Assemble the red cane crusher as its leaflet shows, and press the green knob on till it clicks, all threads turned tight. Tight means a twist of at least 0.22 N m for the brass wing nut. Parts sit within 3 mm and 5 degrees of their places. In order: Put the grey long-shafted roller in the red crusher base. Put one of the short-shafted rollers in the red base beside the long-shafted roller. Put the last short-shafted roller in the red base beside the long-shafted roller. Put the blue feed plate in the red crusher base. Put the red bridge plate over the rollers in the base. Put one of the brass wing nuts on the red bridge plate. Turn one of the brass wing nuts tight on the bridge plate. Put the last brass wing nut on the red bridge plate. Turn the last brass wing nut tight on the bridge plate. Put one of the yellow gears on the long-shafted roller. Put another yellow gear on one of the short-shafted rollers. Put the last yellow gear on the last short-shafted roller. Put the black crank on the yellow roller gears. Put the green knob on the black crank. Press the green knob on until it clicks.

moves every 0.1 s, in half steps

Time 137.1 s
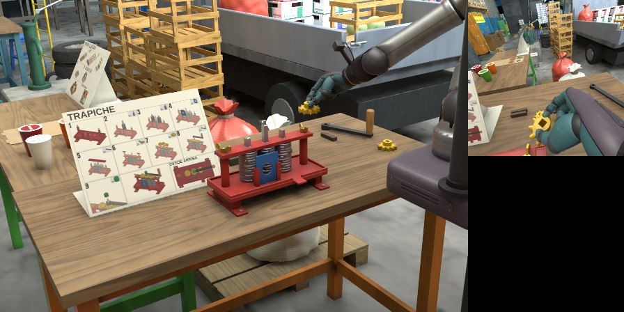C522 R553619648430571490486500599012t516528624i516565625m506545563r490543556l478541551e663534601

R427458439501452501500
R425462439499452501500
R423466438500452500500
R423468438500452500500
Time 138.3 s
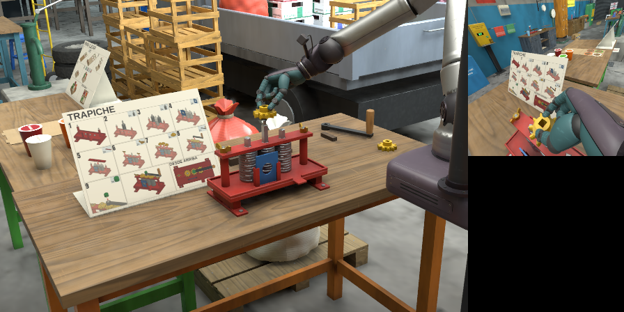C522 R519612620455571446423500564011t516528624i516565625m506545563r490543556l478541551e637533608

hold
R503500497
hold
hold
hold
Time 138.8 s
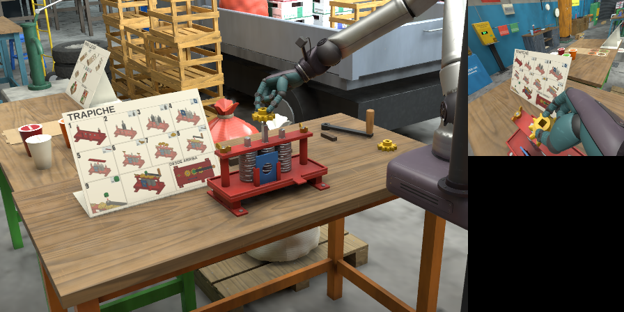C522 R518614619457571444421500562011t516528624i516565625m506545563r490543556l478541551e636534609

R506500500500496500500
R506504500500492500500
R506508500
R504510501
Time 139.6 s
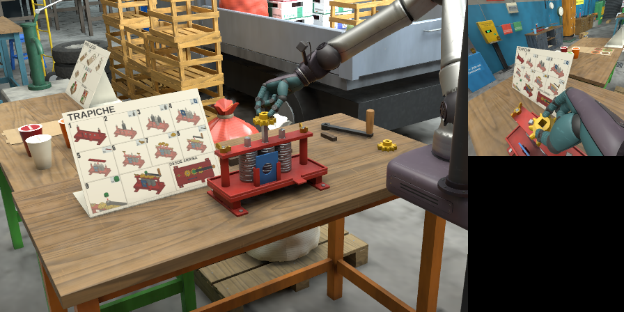C522 R519617619459571443419501559011t516528624i516565625m506545562r490543556l478541551e636536612

R501512499
R503512500
R503514500
R503512500
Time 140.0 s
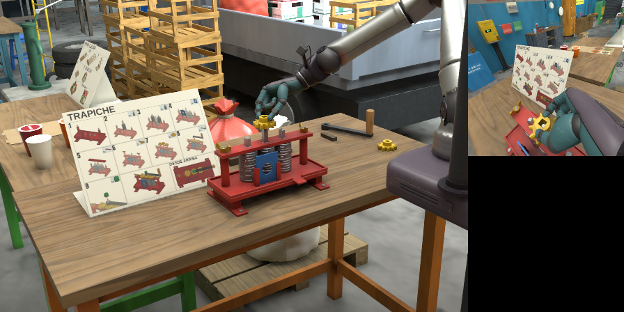C522 R519619620459571443419500559011t516528624i516565625m506545563r490543556l478541551e636538614

R503512497
R503512497
R503514497
R503512500
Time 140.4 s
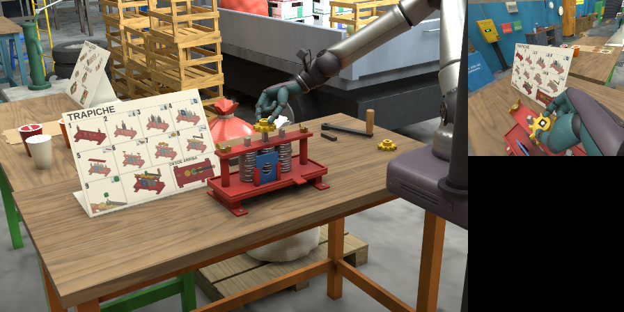C522 R519622619459571443419501559011t516528624i516565625m506545563r490543556l478541551e636540616

R503512500
R501512499
R501512499
R501514499
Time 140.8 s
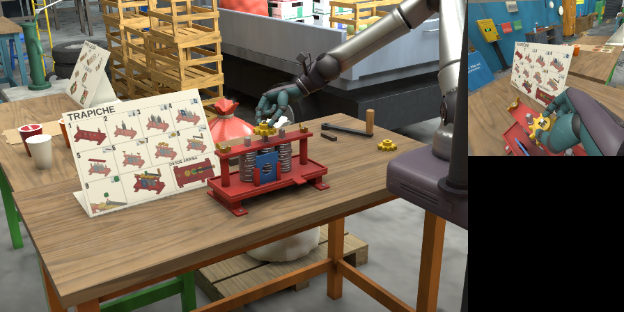C522 R519625619459571443419501559011t516528624i516565625m506545563r490543556l478541551e636542617

R503512500
R503512500
R503512500
R503512497500502500500
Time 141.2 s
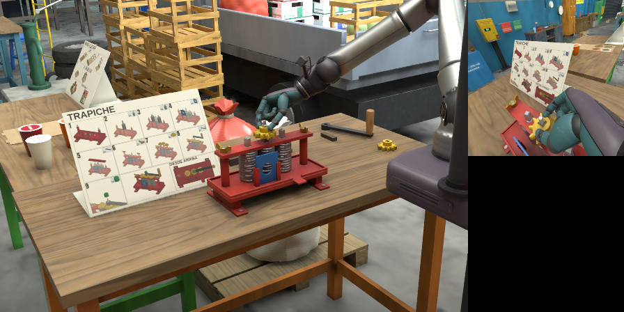C522 R519627620459571443419501559011t516528624i516565625m506545562r490543556l478541551e636544619

R503512497
R503512497
R503512500
R503514500500502500500
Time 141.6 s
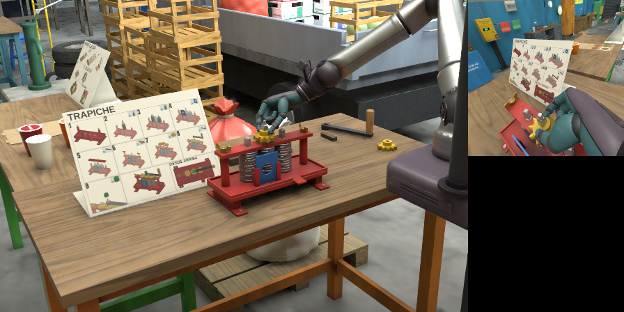C522 R519629619458571443420501560011t516528624i516565625m506545563r490543556l478541551e636545620

R501514499
R501512499
R501508499
hold
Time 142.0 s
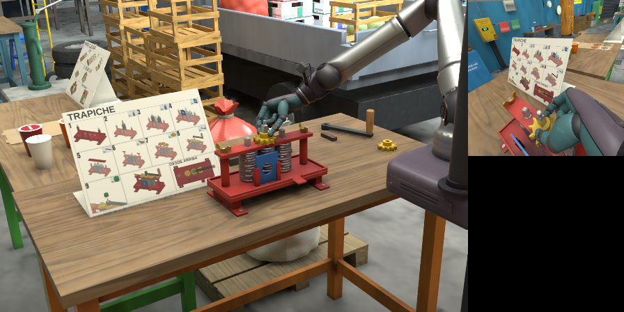C522 R519631619458571443420501560011t517528624i516565625m506545562r490543556l478541551e636547622

R501498499
R503498500
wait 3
R501498499
Rt503536484i506464483
Rt501519494i502482494
Rt500499500i500501500
Rt500498500i500502500
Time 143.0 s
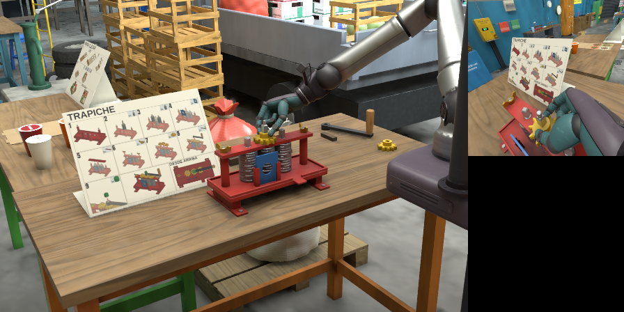C522 R519631620458571443420501560012t517527624i515566625m506545562r490543556l478541551e636547622

Rt501496500i501504500
Rt500491500i501508500m500499503r500499502l500499501
Rt499492500i500508500m500499506r500499504l500499503
Rt498496500i499503500m500500507r501497505l501497504
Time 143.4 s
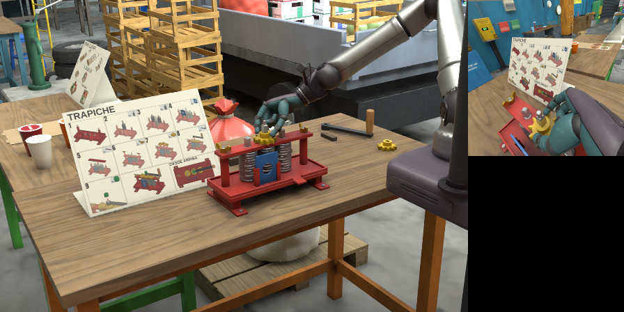C522 R519631620458571443420501560023t517520624i516573625m506544564r490542557l478541552e636547622

Rm500500506r500499506l501499505
Rt499501500m500500505
Rm500500504r500501503l500500503
Rr500500502
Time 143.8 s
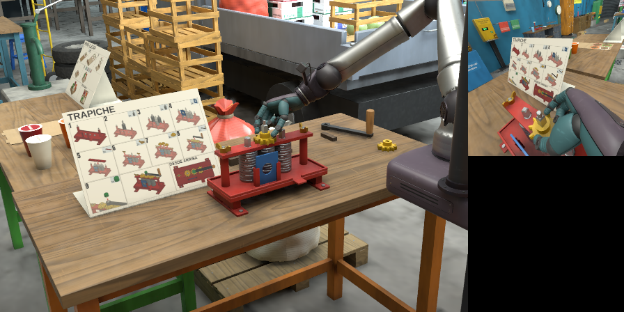C522 R519631620458571443420501560025t515519624i515574625m506544573r490541564l478539558e636547622

Rl500500502
Rr500499501
hold
R504492499t500499500i500502500r500500501
R504470499500502500500
R507448504500506500500i500501500
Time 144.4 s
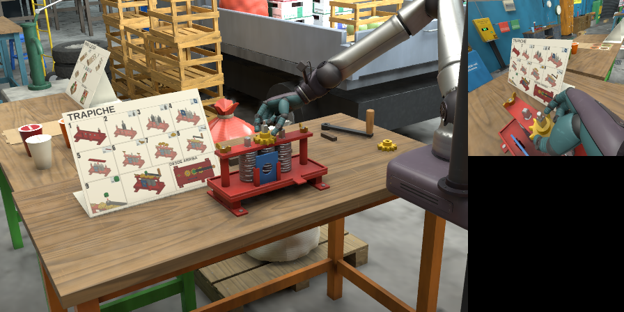C522 R519629620458571444420501561026t515518624i515576625m506544574r490540566l478539559e637546621

R515442524503516500500
R525452548504526499500
R535476580503536497500
R544498600503542497500
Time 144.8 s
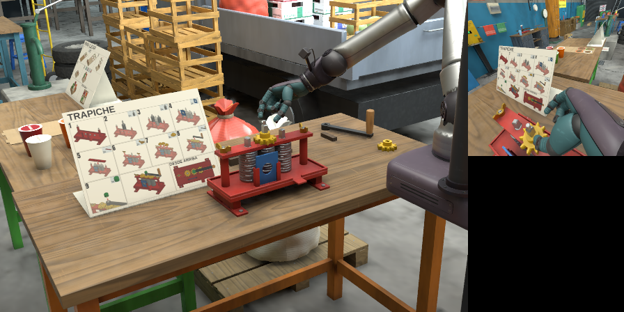C522 R523622628451572452430500572026t515518624i515576625m506544574r490540566l478539559e639538614

R548518613503546497500
R548532615504548496500
R546544614504548496500
R543554611503548494500
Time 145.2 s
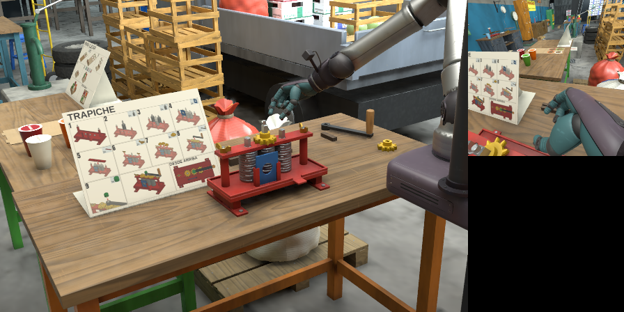C522 R530628648442574467451500587026t515518624i515576625m506544574r490540566l478539559e642539614

R541562605503548494500
R536568604503548494500
R532578597503548494500
R525586590503548494500
